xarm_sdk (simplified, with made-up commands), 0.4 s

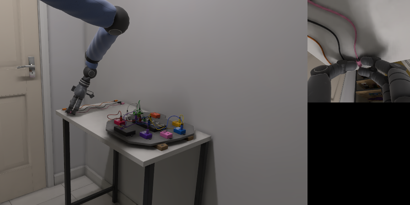R 724 -43 829, -31 32 -90, -73 -68 1, 4, tips 0 -16 158, 15 13 158, -15 9 160. Base. Camera -452 -1096 1335, 88 39 -27, 42 -91 6
arm.set_servo_cartesian([724.1, -43.4, 828.8, 179.4, 26.5, -47.3])
arm.set_gripper_position(25)
arm.move_thumb(0.0, -15.7, 158.3)
arm.move_index(15.2, 13.5, 157.9)
arm.move_middle(-15.2, 9.0, 160.0)
base.move(0.0, 0.0, 0.0)

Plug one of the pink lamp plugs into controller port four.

arm.set_servo_cartesian([723.8, -42.6, 826.7, 179.5, 26.7, -47.2])
arm.set_gripper_position(0)
arm.move_thumb(0.0, -8.6, 155.1)
arm.move_index(15.2, 9.4, 157.9)
arm.move_middle(-15.2, 6.1, 157.8)
